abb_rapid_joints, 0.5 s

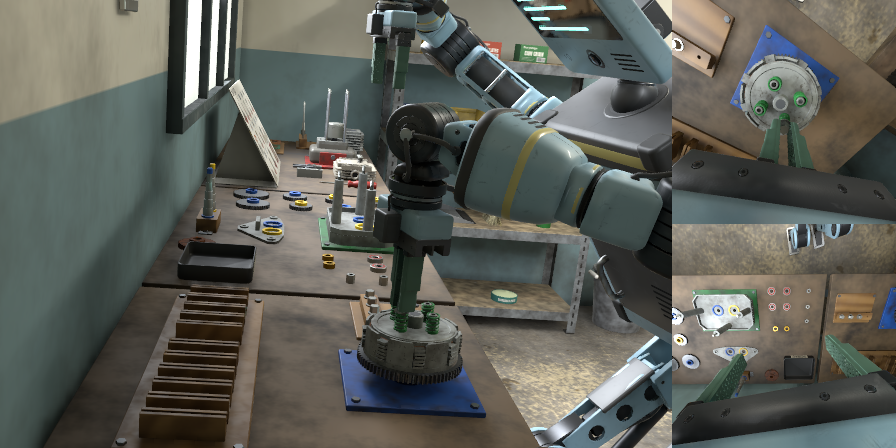R joints 169 49 -97 92 -58 115 -131, 458 -295 361, 0 0 -100, 0 100 0, 110. L joints 125 36 -78 85 89 -101 55, 592 215 123, 1 -2 -100, -11 99 -2, 12. Torso joints 287. Base. Camera 946 1064 434, -28 -93 -24, -96 27 8
T_ROB_R: MoveAbsJ [168.7,49.0,-96.9,92.5,-58.5,114.5,-131.2], vmax, fine, tool0;
T_ROB_R: g_MoveTo 110.0;
T_ROB_L: MoveAbsJ [124.7,36.1,-78.3,84.9,89.4,-100.7,55.0], vmax, fine, tool0;
T_ROB_L: g_MoveTo 11.7;
Set_torso [287.5];
Set_base [0.0,0.0,0.0];

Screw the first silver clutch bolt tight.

T_ROB_R: MoveAbsJ [168.6,49.0,-96.9,92.6,-58.5,114.5,-131.2], vmax, fine, tool0;
T_ROB_L: MoveAbsJ [124.0,36.4,-77.7,85.3,89.1,-100.7,-9.1], vmax, fine, tool0;
T_ROB_L: g_MoveTo 0.0;
Set_torso [288.7];
